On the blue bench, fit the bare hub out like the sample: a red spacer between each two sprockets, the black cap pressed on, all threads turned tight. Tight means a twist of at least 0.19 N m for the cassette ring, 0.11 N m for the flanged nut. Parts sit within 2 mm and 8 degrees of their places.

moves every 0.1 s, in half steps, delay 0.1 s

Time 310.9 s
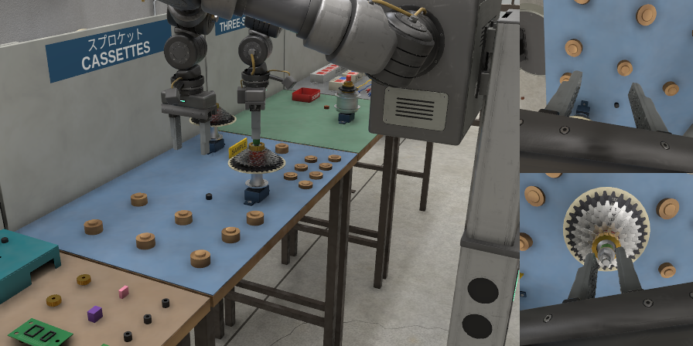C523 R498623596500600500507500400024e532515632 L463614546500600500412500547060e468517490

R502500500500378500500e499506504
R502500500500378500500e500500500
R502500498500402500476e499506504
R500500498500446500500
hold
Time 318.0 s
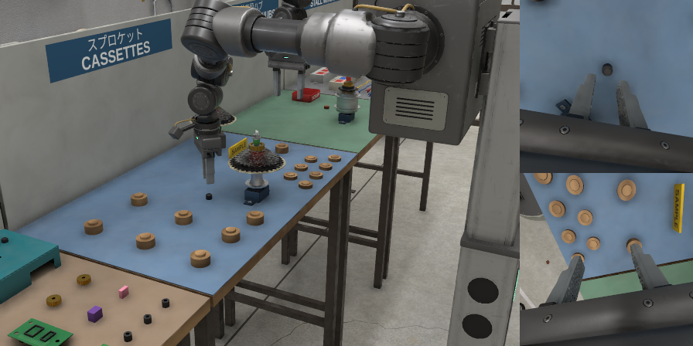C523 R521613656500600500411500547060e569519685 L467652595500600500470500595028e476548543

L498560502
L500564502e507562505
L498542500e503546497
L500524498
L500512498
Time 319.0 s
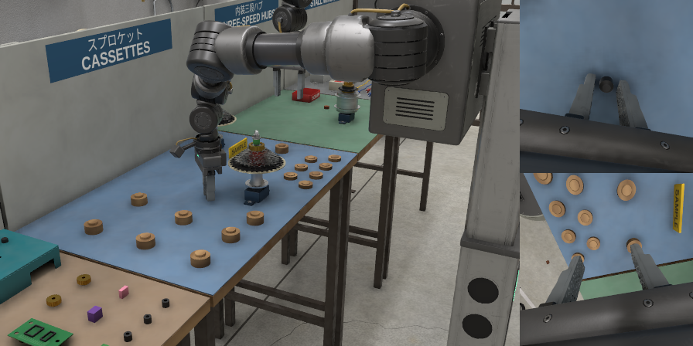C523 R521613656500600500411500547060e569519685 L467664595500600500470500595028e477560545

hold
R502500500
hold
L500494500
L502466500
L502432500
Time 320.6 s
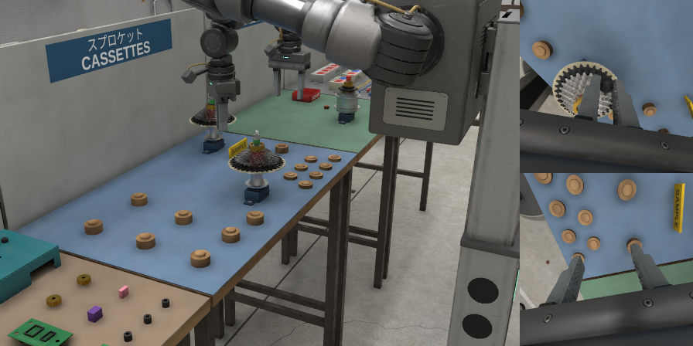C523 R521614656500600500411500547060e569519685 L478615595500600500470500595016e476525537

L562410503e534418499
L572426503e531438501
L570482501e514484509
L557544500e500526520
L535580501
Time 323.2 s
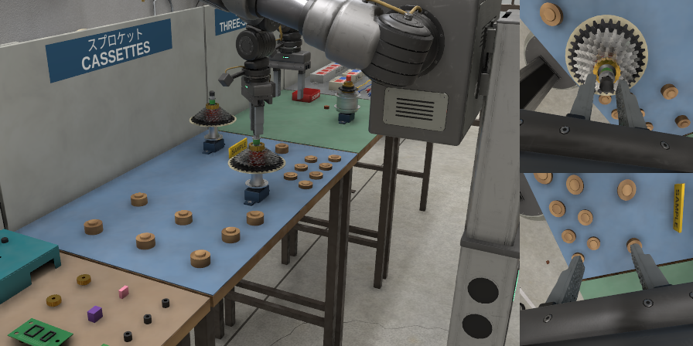C523 R521614656500600500411500547060e569519685 L498620596500600500470500595028e480525543

L500498500
L500484500
L500472500500500500472
L500476500
hold
hold
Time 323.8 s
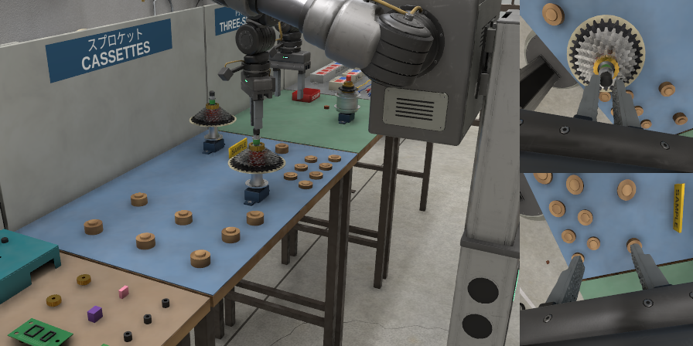C523 R521614656500600500411500547060e569519685 L498616596500600500470500595017e480522542

hold
L500508498
L500514498
L500518500
L500520500
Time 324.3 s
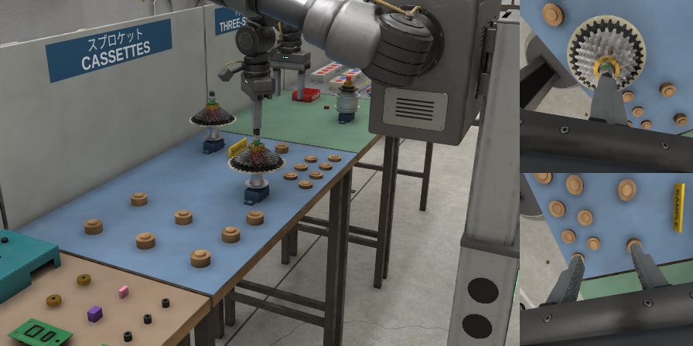C523 R521614656500600500411500547060e569519685 L498617596500600500470500595000e480523542

L500526500
L500532500
hold
L500528500
L500512500
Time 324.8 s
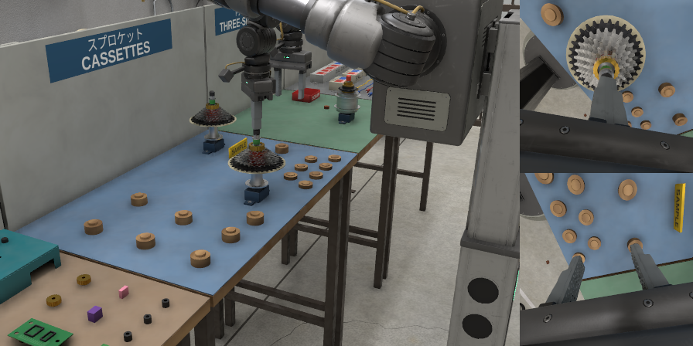C523 R521613656500600500411500547060e569519685 L498617596499600500470499595000e480524543

L500496500500500498528e501488496
L500492500
L500492500500500500500
hold
hold
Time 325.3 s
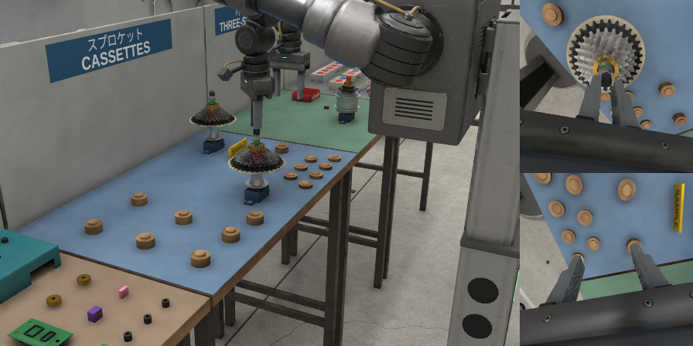C523 R521614656500600500411500547060e569519685 L498616596500600500470500595022e480522542

hold
L500502500
L500514500
L500524500
L500520500
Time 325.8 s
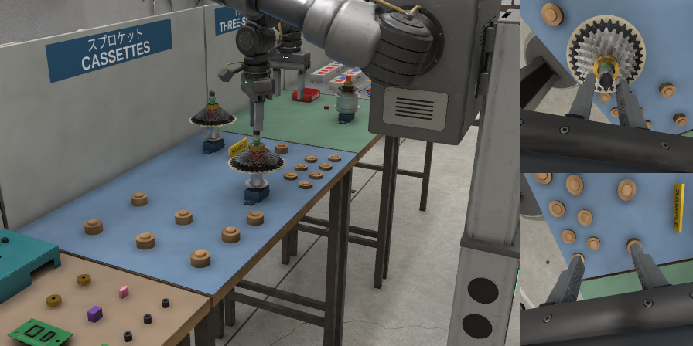C523 R521614656500600500411500547060e569519685 L498618596500600500470500595028e480522543

hold
hold
L500500498500500500472
hold
hold
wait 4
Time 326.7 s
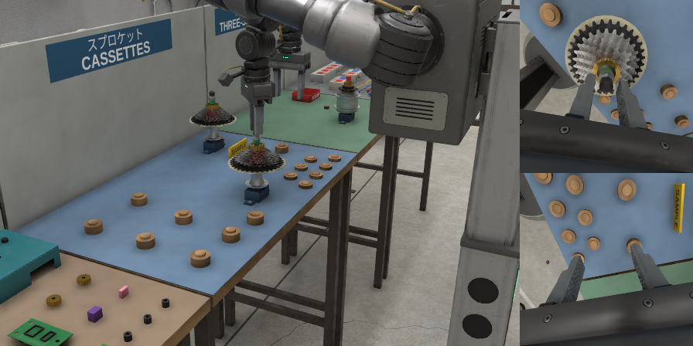C523 R521614656500600500411500547060e569519685 L498620596500600500470500595023e480524543

hold
hold
hold
L502498500
L502496500
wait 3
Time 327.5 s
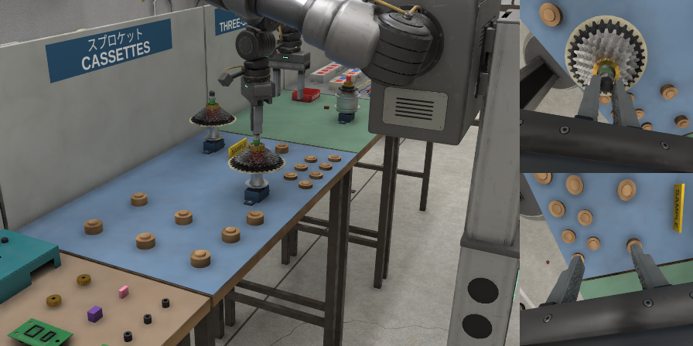C523 R521614656500600500411500547060e569519685 L498620596500600500470500595016e480524543

L502496500500500500520
hold
hold
hold
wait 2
L498492500
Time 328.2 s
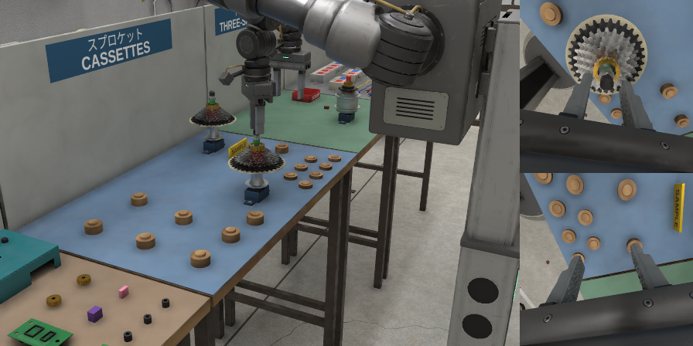C523 R521613656500600500411500547060e569519685 L498619596500600500470500595036e480524543

L500478500
L493468487
L481468467
L464474447500492500500
L452482433500478500500
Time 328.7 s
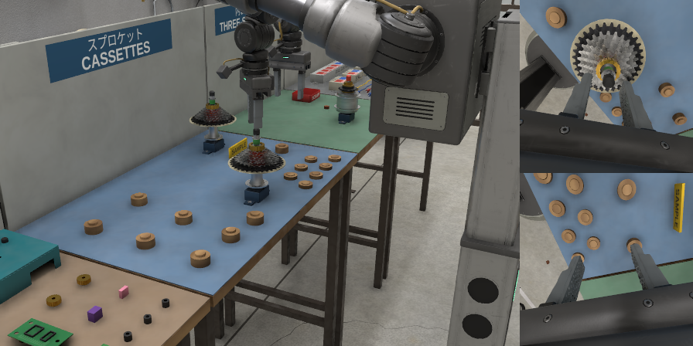C523 R521614656500600500411500547060e569519685 L496614593500600500470500595036e479520539

L446488424500464500524
L446492422500460500500e470494419
L446494424500458500500e474494418
L449496425500458500500
L449498425500458500500
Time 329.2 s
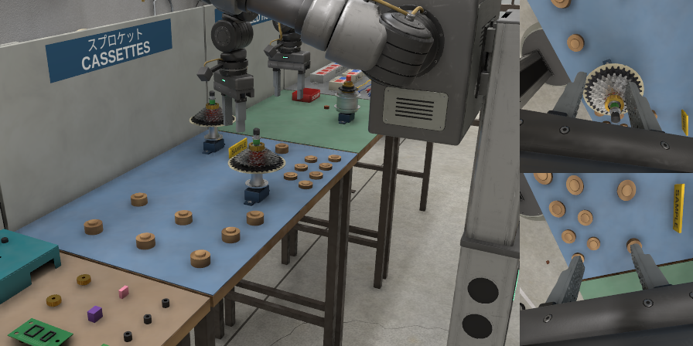C523 R521614656500600500411500547060e569519685 L484611575500600500445500584057e471518520

L448500423498460498500
L446502424498460498500
L447502426500460500500
L450504429500462502500e494506426
L455508436500470500500e499502439
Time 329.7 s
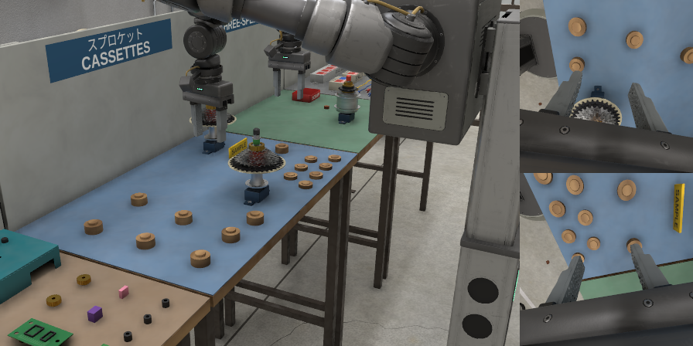C523 R521614656500600500411500547060e569519685 L472611559501600500422500562060e467521499

L467510452498482500500e498506455
L479512468e497510470
L488510482
L494506493500500500500
R500500500
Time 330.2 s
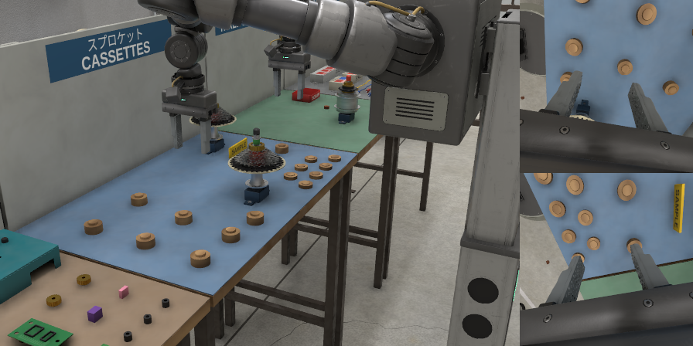C523 R521614656500600500411500547060e569519685 L463613546500600500412500547060e466522489

hold
L502500500
hold
hold
hold
